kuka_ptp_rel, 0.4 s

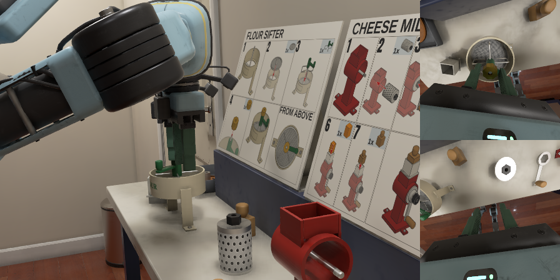R joints 146 40 -98 110 -67 91 -110, 452 -164 187, 0 1 -100, -2 -100 -1, 42. L joints 130 23 -86 94 -79 98 -134, 499 73 152, 0 1 -100, -45 -89 0, 39. Torso joints 382. Base. Camera 207 -1016 388, 32 93 -19, 94 -33 -5

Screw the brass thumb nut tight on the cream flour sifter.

R: PTP_REL {A1 0.07, A2 -0.02, A3 0.04, A4 -0.04, A5 0.05, A6 0.06, A7 -0.01}
L: PTP_REL {A1 1.09, A2 -0.02, A3 -1.28, A4 0.07, A5 0.57, A6 -0.86, A7 11.99}
